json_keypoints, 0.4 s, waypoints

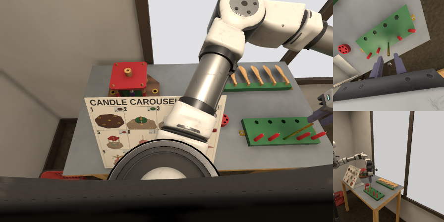R 449 -495 196, 1 -1 -100, -31 -95 0, 30. Base. Head -2 60. Camera 237 -2 652, 50 -2 -87, -3 -100 0
{"arm": {"points": [448.5, -494.3, 316.0, 457.0, -471.3, 195.9, 441.6, -518.9, 196.1]}, "base": [0.0, 0.0, 0.000], "head": [-0.033, 1.047]}

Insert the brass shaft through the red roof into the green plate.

{"arm": {"points": [449.2, -495.0, 272.9, 457.8, -472.0, 152.8, 442.3, -519.6, 153.0]}, "base": [-0.1, -0.1, 0.000]}
